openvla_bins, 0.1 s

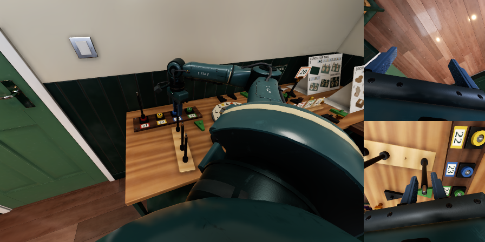R -21 -48 613, 0 77 64, -55 -54 64, 28. L -473 394 -31, -1 77 64, -50 55 -66, 110. Base. Head -53 40. Camera 503, 0 -77 -64

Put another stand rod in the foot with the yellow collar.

128 130 130 128 128 128 64 128 128 128 128 128 128 255 128 128 128 128 128
